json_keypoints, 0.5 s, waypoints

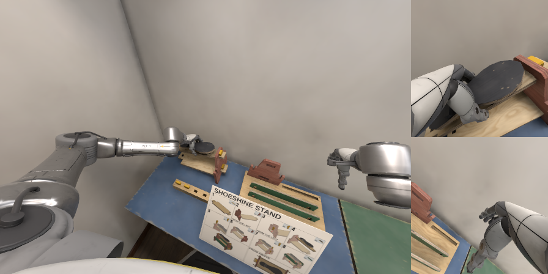R 510 -420 332, -5 -25 -97, 98 -21 0, 104, tips 9 -10 133, 25 112 135, 6 112 135, -12 113 132. L 656 169 145, -8 -33 -94, -97 23 0, 54, tips 13 -15 134, 25 -85 135, 7 -85 135, -11 -86 132. Base. Camera 136 16 804, 69 14 -71, 20 -98 0
{"right": {"points": [516.8, -390.2, 448.1, 449.8, -407.2, 332.1, 570.9, -432.6, 331.9], "thumb": [8.7, -10.2, 133.0], "index": [24.9, 112.3, 134.6], "middle": [6.1, 112.4, 135.3], "ring": [-11.6, 113.2, 131.5]}, "left": {"points": [665.9, 208.9, 258.4, 620.6, 177.8, 145.5, 692.4, 160.9, 145.4], "thumb": [12.8, -15.4, 133.8], "index": [24.6, -85.1, 135.4], "middle": [6.8, -85.4, 135.1], "ring": [-11.0, -85.5, 131.6]}, "base": [0.0, 0.0, 0.000]}

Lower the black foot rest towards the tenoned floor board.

{"right": {"points": [516.4, -390.5, 448.1, 449.6, -407.5, 332.1, 570.6, -433.0, 332.0], "thumb": [8.7, -10.0, 133.1], "index": [25.0, 112.4, 134.5], "middle": [6.0, 113.0, 135.4], "ring": [-11.5, 113.1, 131.6]}, "left": {"points": [665.7, 208.8, 258.3, 613.9, 179.2, 145.6, 698.2, 159.3, 145.3], "thumb": [11.6, -7.4, 133.8], "index": [24.5, -93.8, 135.5], "middle": [6.9, -94.4, 135.2], "ring": [-11.1, -93.5, 131.6]}}
